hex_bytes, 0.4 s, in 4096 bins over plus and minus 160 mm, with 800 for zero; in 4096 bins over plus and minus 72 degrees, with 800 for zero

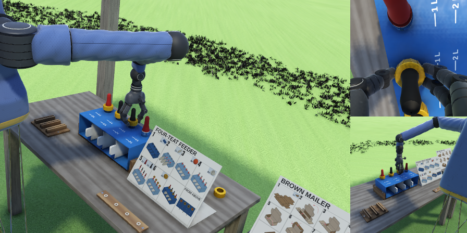R -99 908 1799, 0 100 0, -84 0 -55, 49, tips 0 -36 176, 15 36 178, -15 35 178. Base. Camera 1093, 6 43 90, 99 -14 0

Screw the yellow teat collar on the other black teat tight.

8147F78037FC7FACADC73800800800800800800800800800800800800
